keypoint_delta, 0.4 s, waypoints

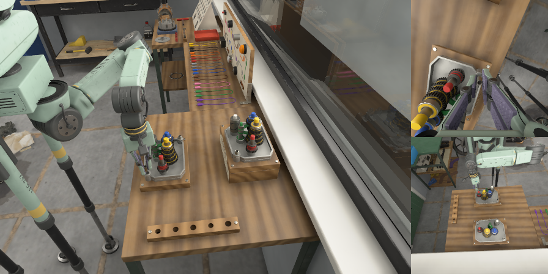R -212 614 594, 0 100 0, -92 0 -40, 11. Base. Camera 708, -2 65 76, 100 3 0

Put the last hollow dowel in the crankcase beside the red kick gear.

R501509500496501498504501502 B499500500
